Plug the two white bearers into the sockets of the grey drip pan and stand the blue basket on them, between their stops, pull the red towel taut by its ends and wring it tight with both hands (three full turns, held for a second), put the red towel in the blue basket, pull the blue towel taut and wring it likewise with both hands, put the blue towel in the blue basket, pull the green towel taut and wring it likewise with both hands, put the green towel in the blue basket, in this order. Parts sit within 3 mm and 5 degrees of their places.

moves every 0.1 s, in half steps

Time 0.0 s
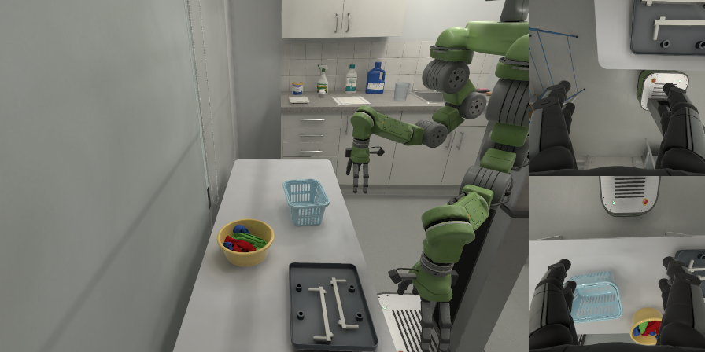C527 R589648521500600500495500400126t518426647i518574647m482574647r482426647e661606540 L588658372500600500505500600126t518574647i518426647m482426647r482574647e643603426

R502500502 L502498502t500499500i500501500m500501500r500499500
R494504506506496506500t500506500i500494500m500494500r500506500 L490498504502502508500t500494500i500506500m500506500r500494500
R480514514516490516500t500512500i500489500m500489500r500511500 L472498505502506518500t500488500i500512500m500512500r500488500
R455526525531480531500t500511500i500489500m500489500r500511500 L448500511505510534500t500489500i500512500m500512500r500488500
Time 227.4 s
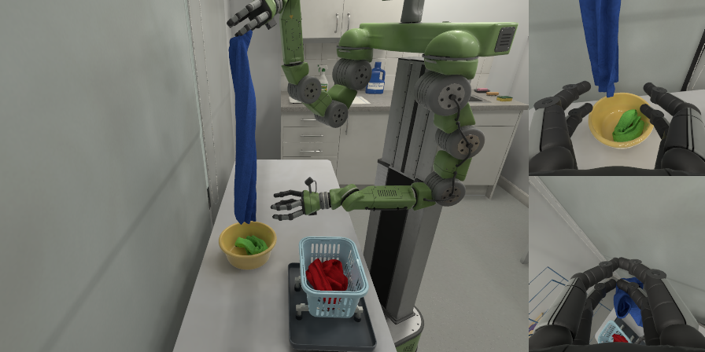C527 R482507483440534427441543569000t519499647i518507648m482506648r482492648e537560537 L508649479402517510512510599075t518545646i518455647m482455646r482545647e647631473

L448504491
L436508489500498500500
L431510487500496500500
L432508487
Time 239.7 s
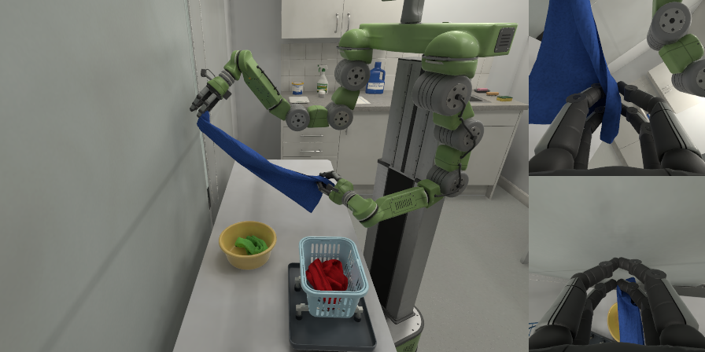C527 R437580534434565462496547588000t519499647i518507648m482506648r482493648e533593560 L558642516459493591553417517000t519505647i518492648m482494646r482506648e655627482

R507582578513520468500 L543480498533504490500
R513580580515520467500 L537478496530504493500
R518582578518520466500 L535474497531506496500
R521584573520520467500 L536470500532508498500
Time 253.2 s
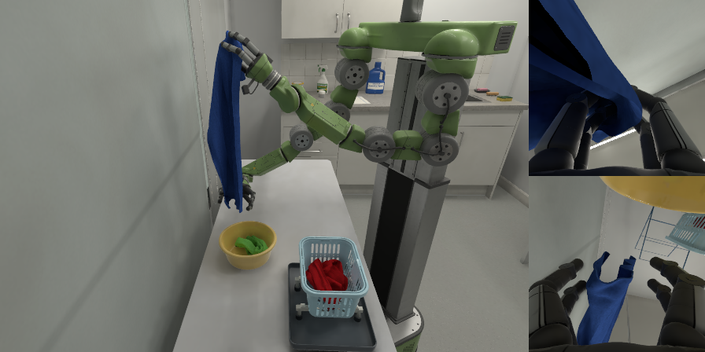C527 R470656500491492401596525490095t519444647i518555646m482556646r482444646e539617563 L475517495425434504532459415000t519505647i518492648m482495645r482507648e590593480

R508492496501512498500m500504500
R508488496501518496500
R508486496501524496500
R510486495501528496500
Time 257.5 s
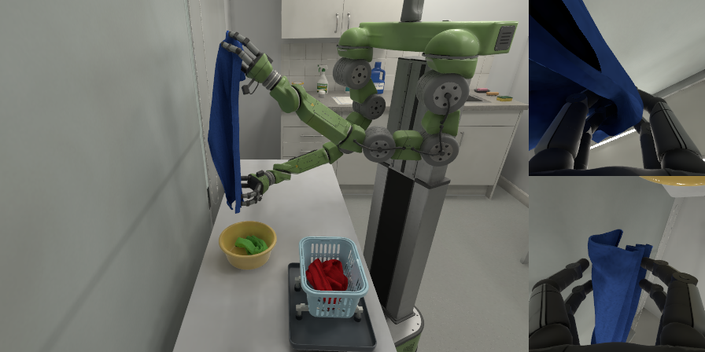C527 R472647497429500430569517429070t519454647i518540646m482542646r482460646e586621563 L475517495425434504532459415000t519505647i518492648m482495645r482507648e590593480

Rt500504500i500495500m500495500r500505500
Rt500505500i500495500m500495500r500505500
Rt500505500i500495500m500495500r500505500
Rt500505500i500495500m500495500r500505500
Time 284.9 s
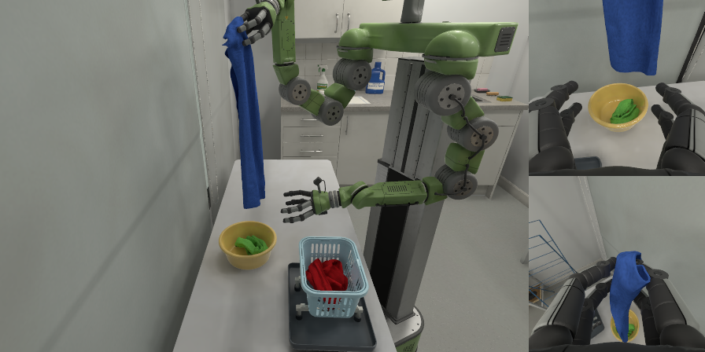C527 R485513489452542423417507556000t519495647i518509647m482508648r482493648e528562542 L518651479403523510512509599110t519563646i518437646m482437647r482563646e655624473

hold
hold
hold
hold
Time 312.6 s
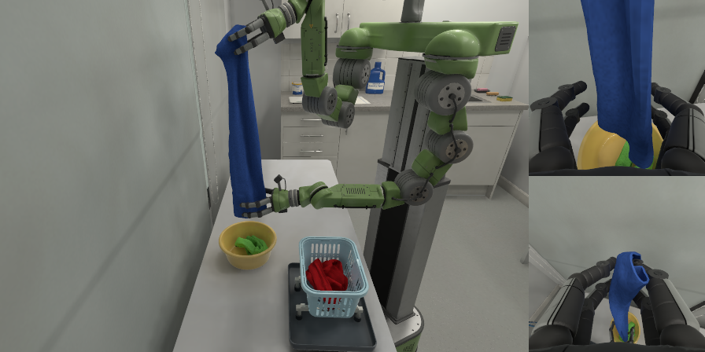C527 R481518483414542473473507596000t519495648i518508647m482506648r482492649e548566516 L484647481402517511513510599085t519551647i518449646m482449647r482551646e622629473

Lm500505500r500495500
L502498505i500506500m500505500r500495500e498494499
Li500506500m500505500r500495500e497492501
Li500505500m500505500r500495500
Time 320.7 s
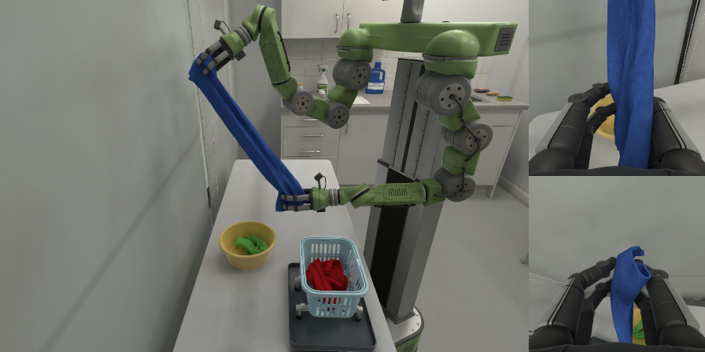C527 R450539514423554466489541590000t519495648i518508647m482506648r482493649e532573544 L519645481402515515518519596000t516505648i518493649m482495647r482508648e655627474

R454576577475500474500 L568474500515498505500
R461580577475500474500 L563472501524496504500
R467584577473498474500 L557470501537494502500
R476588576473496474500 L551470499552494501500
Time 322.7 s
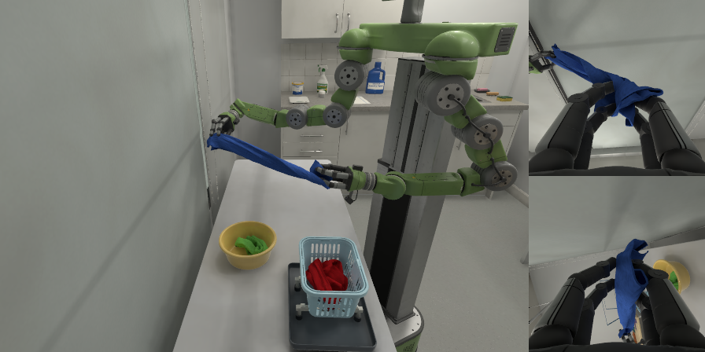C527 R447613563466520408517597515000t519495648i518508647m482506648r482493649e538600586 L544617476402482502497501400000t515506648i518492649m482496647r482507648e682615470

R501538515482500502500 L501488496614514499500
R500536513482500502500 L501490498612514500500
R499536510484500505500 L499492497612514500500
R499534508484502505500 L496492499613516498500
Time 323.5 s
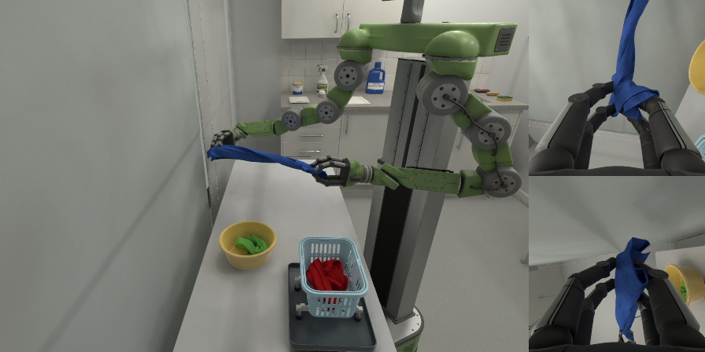C527 R446628568462495407512599490000t519495648i518508647m482506648r482493649e534604591 L541614476401488495487599511000t516505648i518493648m482496647r482507648e678615460

R497526503490506505500 L489498509613510497500
R497524503490508505500 L487498508614508495500
R497520503488508504500 L484498509612506494500
R496518501490508505500 L484496509613502492500r500448451
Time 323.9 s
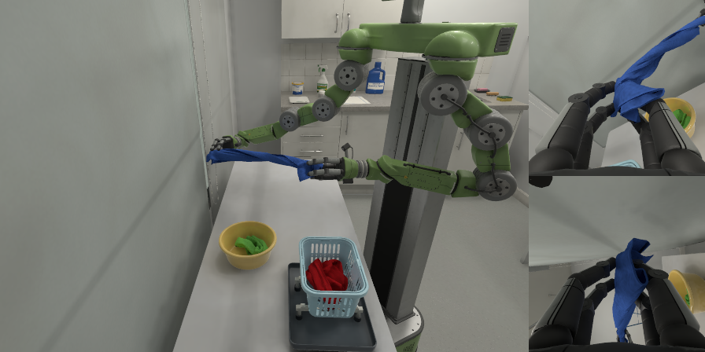C527 R445632569459488410509598483000t519495648i518508647m482506648r482493649e531605592 L538614478400495494492567574000t516505648i518493648m482495647r482507648e673616457

R496516501492508506500 L483496507613500490500m500550453
R496516499492508506500 L480496504613496490500
R494512498492510506500 L477492500613490490500
R494508498492510506500i500450456 L475490498612486488500
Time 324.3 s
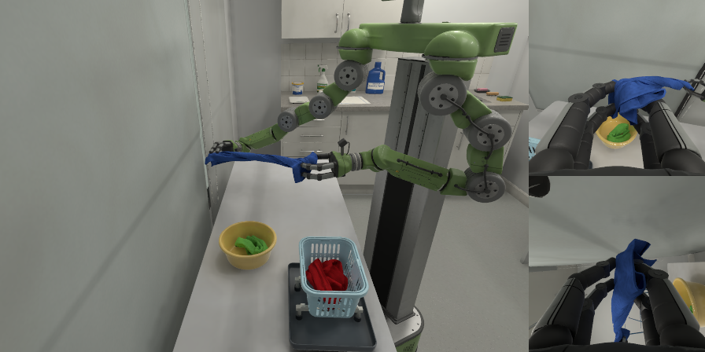C527 R443636568453479414503597475000t519494648i518508647m482506648r482493649e529605593 L532613479401511492490482598000t516505648i518493649m482495647r482507648e667619459

R494504498492510506500 L473486493613484486500
R492500497492510506500 L472484488611480485500
R493498496493510508500 L474480485611476485500m500549454
R494496494495510509500e497500497 L475478481609474485500e424542542
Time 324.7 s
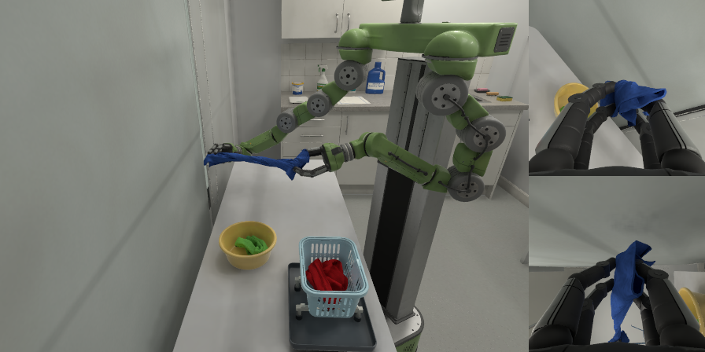C527 R441637568449472419496595470000t519494648i518508647m482506648r482493649e528606592 L526611477404529493472419552000t516505648i518493649m482496647r482507648e657622466

R494494492495508509500e499504491 L476478477607470484500e449532525
R497492490495506509500e501508490 L477478473608466482500
R499488489497506509500e501506490 L480480466607460478500e403516524
R502490488499506510500e501504490 L483482463605456479500
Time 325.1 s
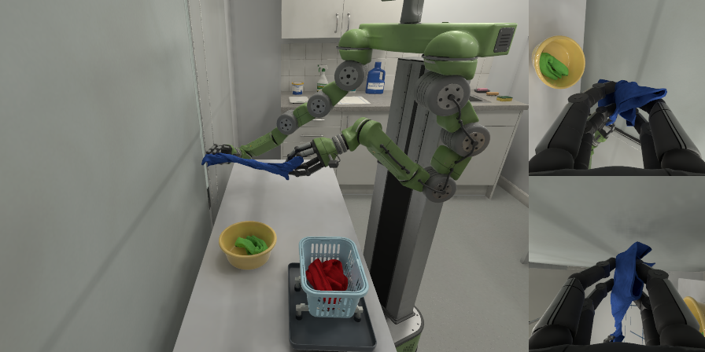C527 R440636566447468422490594468000t519494648i518508647m482506648r482493649e528608589 L521609474410543499457411484000t515505648i518493649m482496647r482507648e640627473

R502490488499504510500 L486486459601452478500
R505492487499502510500 L490488456598448474500
R505490485499502510500 L491488452596446474500
R508490484499502510500 L492488451594442473500
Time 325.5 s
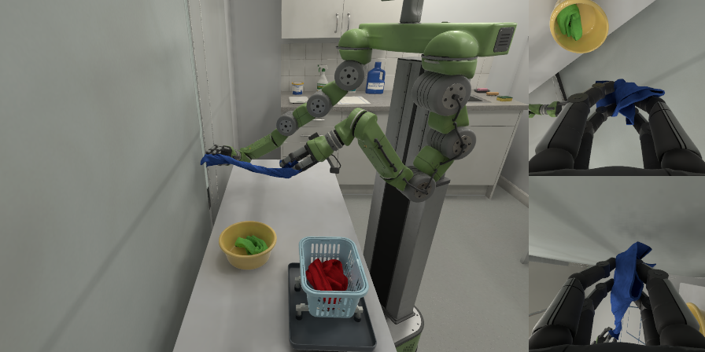C527 R440635562448463423482593468000t518494648i518508646m482506648r482493649e528608587 L517607465419559507467465413000t516505648i518492649m482496647r482507648e622626472

R508490482501500511500 L493486447592438472500
R511490480501500511500 L494486449584440472500
R508490488 L498490463553460482500
L502494482520482492500
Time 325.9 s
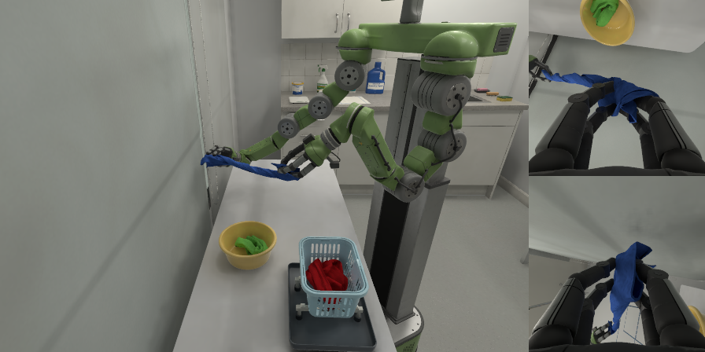C527 R441634559450460423477592468000t518494648i518508646m482506648r482493649e529610585 L516606459426566513495514401000t516505648i518492649m482496647r482507648e610622467

L505496491
hold
hold
hold
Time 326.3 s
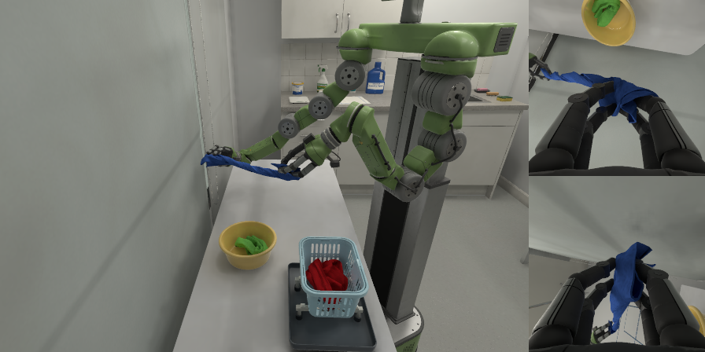C527 R441634559450460423477592468000t518494648i518508646m482506648r482493649e529610585 L516605459426566513497516401000t516505648i518492649m482496647r482507648e610622467

hold
hold
hold
hold
hold
L504498493
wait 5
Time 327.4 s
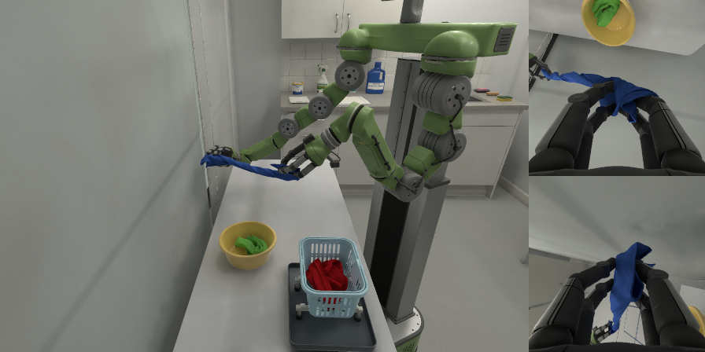C527 R441634559450460423477592468000t518494648i518508646m482506648r482493649e529610585 L516606458426566512497516401000t516505648i518492649m482496647r482507648e610622467

hold
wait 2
R506494496504496501500 L502496482512488496500
R510492491507492504500e502500501 L498496468527476488500
R514490484514488509500e504502499 L494494449547460480500
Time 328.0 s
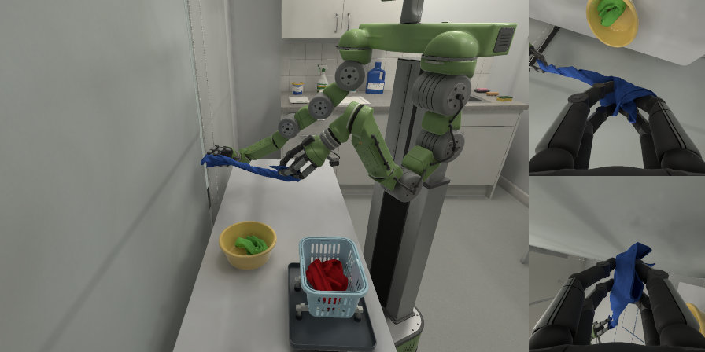C527 R442634558452462421476592469000t518494648i518508646m482506648r482493649e529611585 L516605456428568514505525403000t516505648i518492649m482496647r482507648e608621466

R519490475523486514500e505504498 L491492434563446475500
R522486467534484524500 L491490421574434470500
R526486460541482533500 L491492416579428466500
R528486457550482547500 L489492416580426464500m500550453
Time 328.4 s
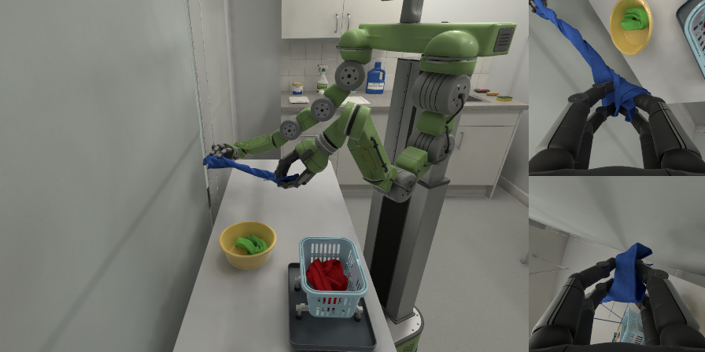C527 R447632550469477408461591490000t518494648i518508646m482506648r482493649e531612583 L513604441436574522556564448000t516505648i518493648m482495647r482507648e598616456

R528486450557482562500 L487492415578426463500
R527486446560482578500 L485492414574424464500
R528486442561480588500 L484492418570426463500
R529488440559478594500i500451457 L482492422563428465500
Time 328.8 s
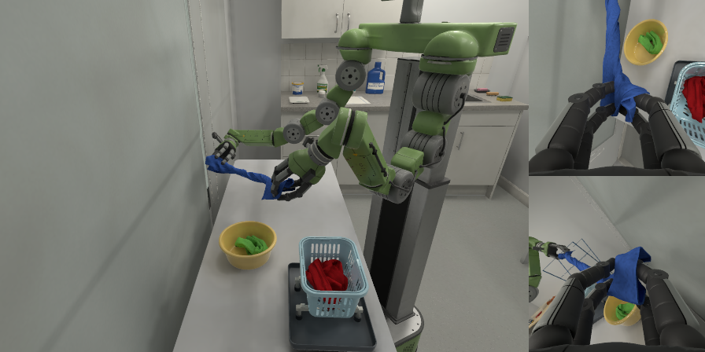C527 R452631538486507401417553515000t518494648i518508646m482505648r482492650e534614579 L509603425443576531582553520000t515505648i518493648m482495647r482507648e590608443

R532488439555478599500r500555448 L482492424559432465500
R533486440550480602500 L482490424552434465500
R537486436545482604500m500449452 L482486422548436466500
R544486435536488605500 L482484416543438468500i500552451
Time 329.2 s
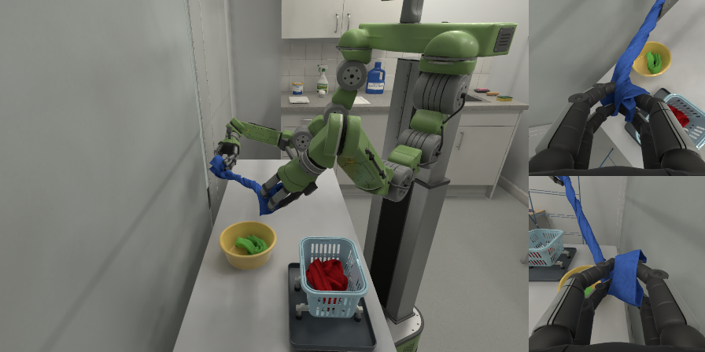C527 R458629526486529405401488511000t518494648i518507646m482505648r482492650e543620571 L504602412447577535573521565000t515505648i518494648m482495647r482507648e583600432

R552488433529494605500 L482482411538440469500
R563488435528500605500 L482478409529446472500i500551452
R568484437526506602500 L482478409517454476500
R571482442531510601500 L480480411504464482500
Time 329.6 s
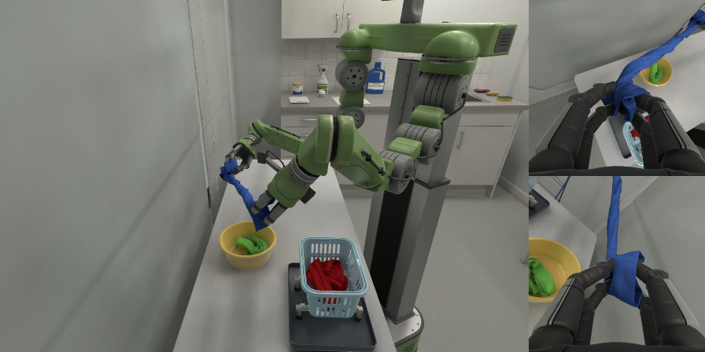C527 R471626509461527412444417500000t518494648i518507646m482505647r482492649e566630564 L499599393452581533543489590000t514506648i518494648m482495647r482507648e577588422

R573480447538512604500 L479482414492472487500
R574482458547512603500 L477484426484484490500
R574484470557510600500 L478488440479492493500
R574490481565506594500 L480490453480498495500
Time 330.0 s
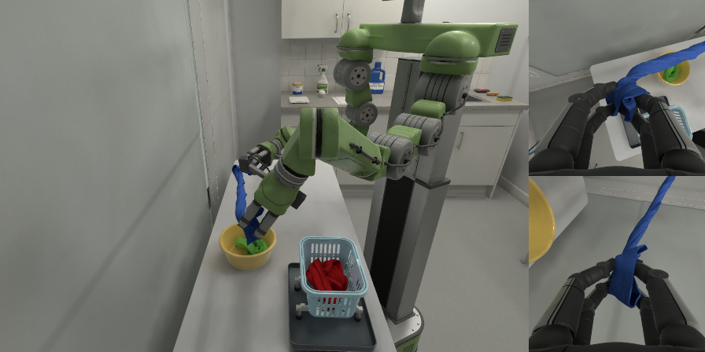C527 R483623500440520423503404473000t518494648i518507646m482505648r482492649e593633564 L494598380455586523536493593000t514506648i518494648m482495647r482507648e572575416

R575494492571504590500 L485492465482502496500
R571498501576500585500 L489494475484504497500
R570502507580498582500 L494496485489506496500
R563504513583496579500 L498496493495506496500
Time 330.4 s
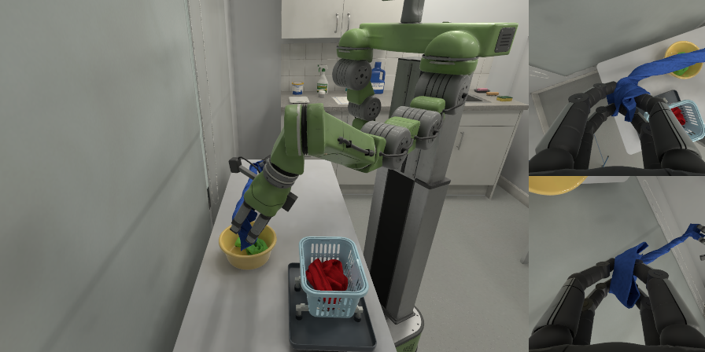C527 R499623498427518434556459428000t518494648i518507646m482505648r482492649e609630575 L491598376459589518541500591000t514506648i518494648m482496647r482507648e569568416

R557506518583494577500 L501498496497506497500
R549506519583492577500 L504500501501504496500
R544506519586492576500 L507500504504504495500
R537506521587492574500 L508500507506502496500
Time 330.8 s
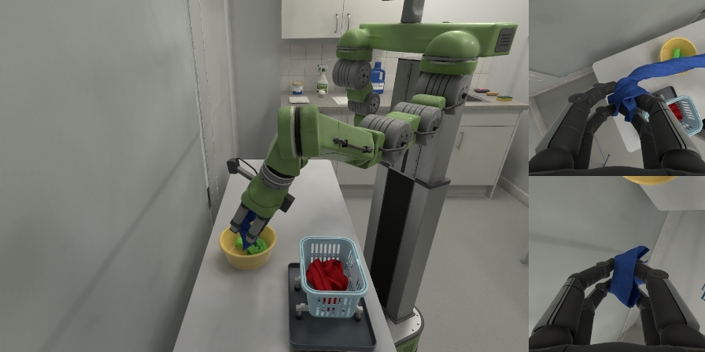C527 R509624501422516440561540432000t518494648i518507646m482505648r482492650e616626587 L491599377463590522545497589000t514506648i518494648m482496647r482507648e568564415

R533506522587490574500 L510502508506502496500
R526506522587490574500 L512502508508502494500
R524508521587492574500 L514500509509500492500
R521510518587492572500 L515500512511498493500
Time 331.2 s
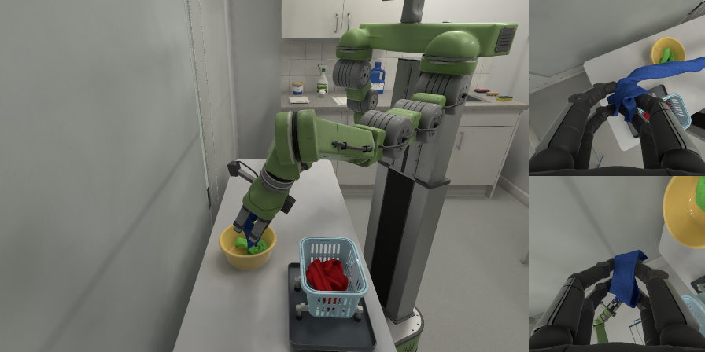C527 R513626505419511443526595481000t518494648i518507646m482505647r482492650e618622596 L493600380467590529547489588000t514506648i518494648m482495647r482507648e567561415

R519508517587492572500 L517500512511498493500
R518510517587492572500 L517500512513498494500
R518512515587492572500 L518500515515496493500
R518512515587494572500 L518498515516494491500
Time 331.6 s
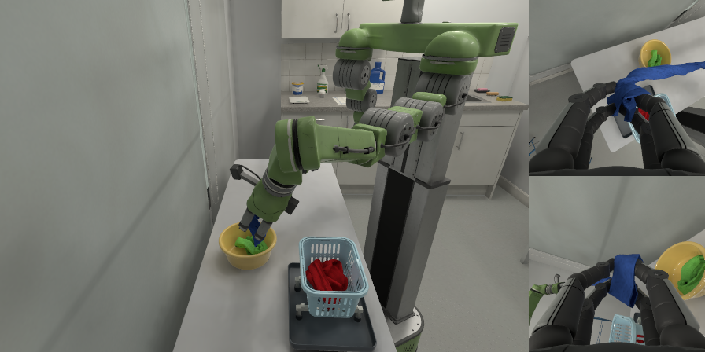C527 R516628507418505443475587542000t517494648i518507646m482505648r482492650e619620600 L495601384471587539545477586000t514506648i518494648m482495647r482507648e568560414

R516512514589496575500 L521500513516494491500
R517512512589496575500 L521498513518492491500
R518514510589496573500 L520496515518490489500
R520514511589498573500 L523496514519488488500
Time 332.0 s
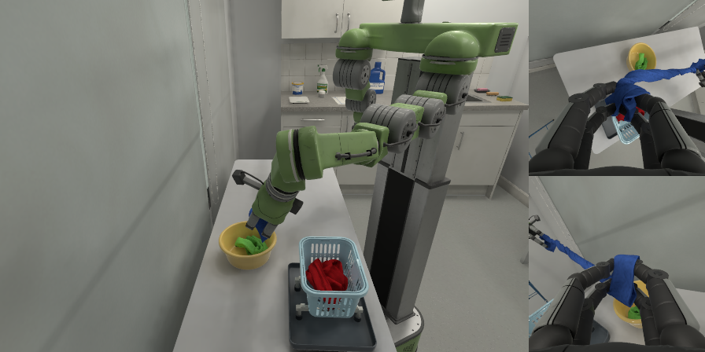C527 R519630508419499441444533576000t517494648i518507646m482505648r482491650e620619602 L498602388474584548540464584000t514506648i518494648m482495647r482507648e568557413

R519514513589498575500 L525496515521486488500
R519514513589498575500 L523494514524484487500
R521518512589500575500 L523492512524482485500e510494489
R523518512585500572500e520490498 L524490510522482484500e508500488
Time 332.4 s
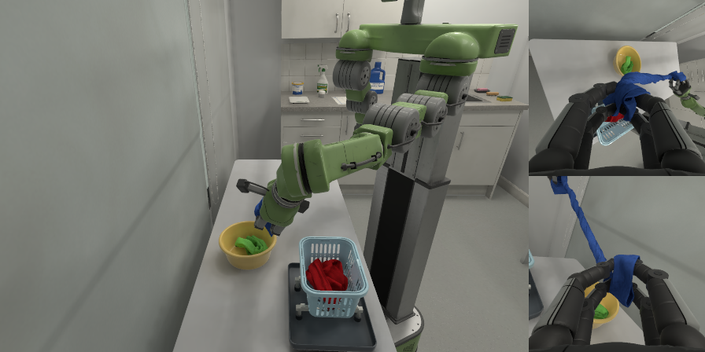C527 R522633509422492438451444567000t517494648i518507646m482505648r482491650e622618602 L502602392477576561526445579000t514506648i518495648m482496647r482507648e569557411

R521518513577502565500e521484494 L523492508522482486500e510500489
R520514511561502551500e516484497 L518486504518484489500
R518516510543502534500 L516494501514486490500
R511510510524502517500 Lm500549454
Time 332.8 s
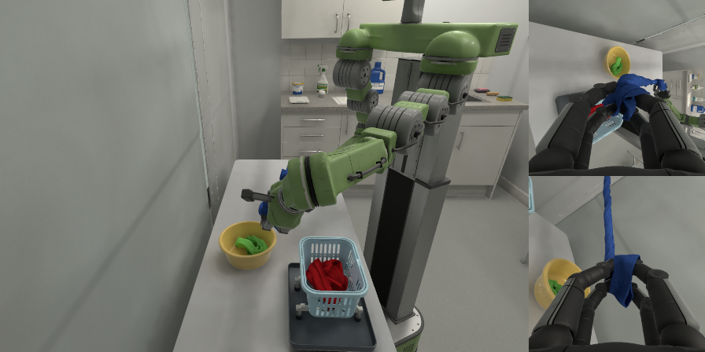C527 R525635509425491435476412540000t517494648i518507646m482505648r482492650e624617601 L505602395477570568514434573000t514506648i518495647m482496647r482507648e570557410

hold
hold
hold
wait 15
R504502514
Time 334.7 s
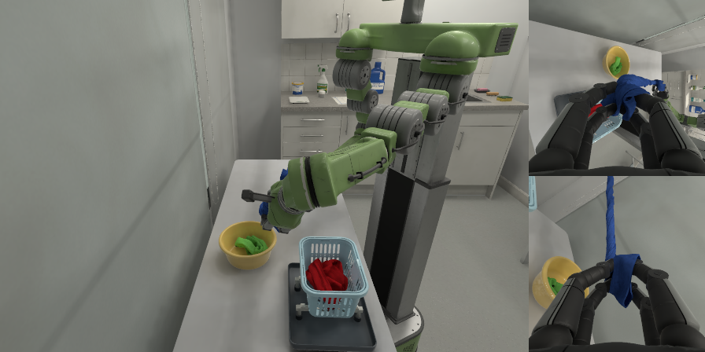C527 R525635508425491434477411538000t517494648i518507646m482505648r482492650e624617602 L505602395477570568514433573000t514506648i518495647m482496647r482507648e570557410

hold
hold
hold
hold
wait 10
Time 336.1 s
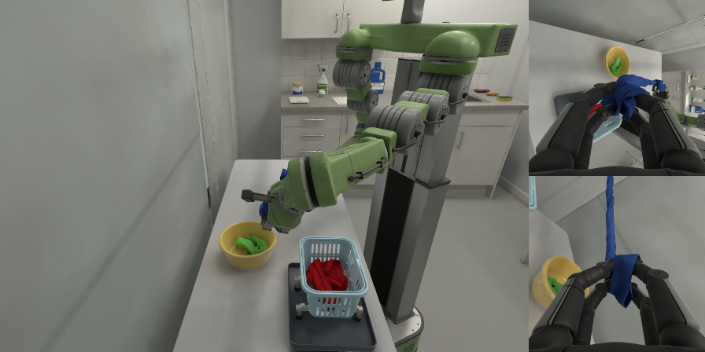C527 R525635509425491434477411538000t517494648i518507646m482505648r482492650e624617602 L505602395477570568514433573000t514506648i518495647m482496647r482507648e570557410

hold
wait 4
R502504511501502498500 L504488493
R497504508492502493500 L498484493494498504500
R491502501482500485500 L489478494487502508500
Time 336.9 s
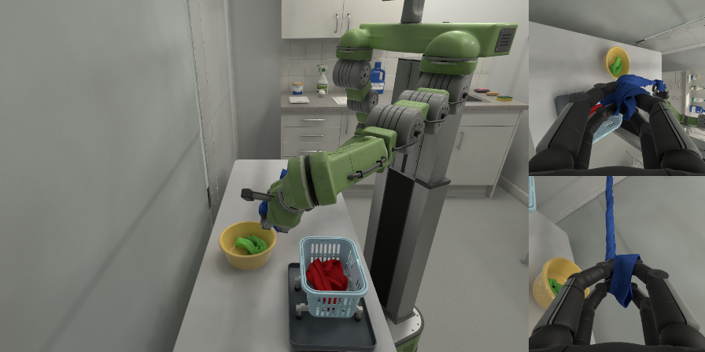C527 R525635508425491434476411539000t517494648i518507646m482505648r482492650e624617601 L504601394477570568514434573000t514506648i518495647m482496647r482507648e570557410

R486506487473498474500 L473464497478506516500
R483514469469494466500 L457444502471510524500
R487526447481490468500 L449422514466510531500
R491534434496486480500 L448402529464508536500
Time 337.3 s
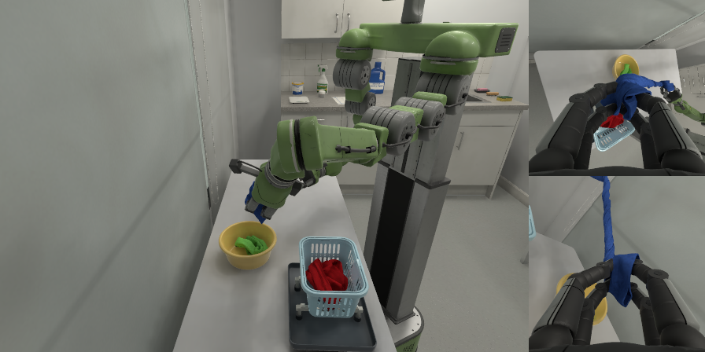C527 R521638500427494432457428554000t517494648i518507646m482505647r482492650e617622598 L495592395470578555530453583000t514506648i518495647m482496647r482507648e568560414

R495534435508484494500 L455388544466508539500
R494530445515488505500 L469382555465508541500
R491522452509494510500 L482380564464510543500i500550453
R490512456502496511500 L496382568464510545500
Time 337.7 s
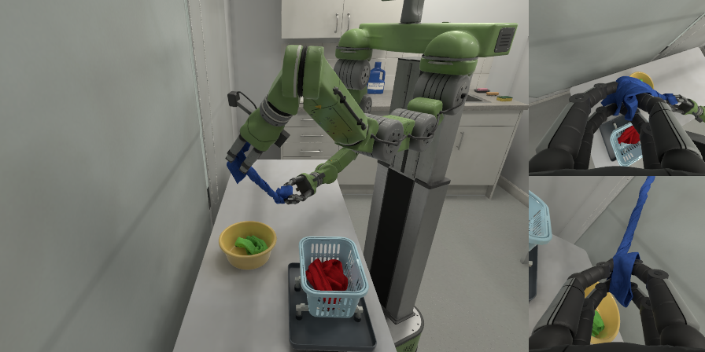C527 R519644488432497426453425546000t517494648i518507646m482505647r482492650e608628591 L487572404453579540544482588000t514506648i518495647m482496647r482507648e566566422

R490506456497496508500 L509384573465510545500
R488504454493496502500 L520388577468510544500
R488502447492496497500 L532392581471508543500
R490500444491494495500 L542396582473508542500
